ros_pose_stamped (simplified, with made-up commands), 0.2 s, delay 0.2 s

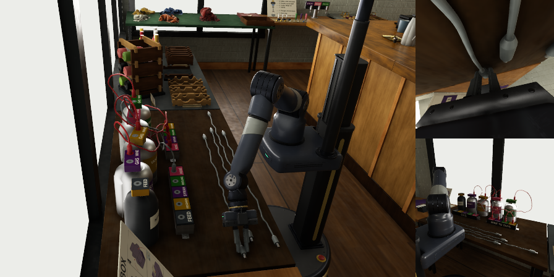R 390 513 16, 0 70 -71, -100 0 0, 17. Base. Camera 697 1295 891, -18 -85 -49, -98 17 6
pose: {position: {x: 0.3898, y: 0.5129, z: 0.0156}, orientation: {x: -0.653, y: 0.655, z: 0.270, w: 0.269}}
gripper: {position: 0.0172}
base: {forward: 0.0000, left: 0.0000, turn_left: 0.000}

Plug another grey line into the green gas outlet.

pose: {position: {x: 0.3888, y: 0.5114, z: 0.0265}, orientation: {x: -0.663, y: 0.648, z: 0.263, w: 0.267}}
gripper: {position: 0.0002}
base: {forward: -0.0001, left: 0.0002, turn_left: 0.001}
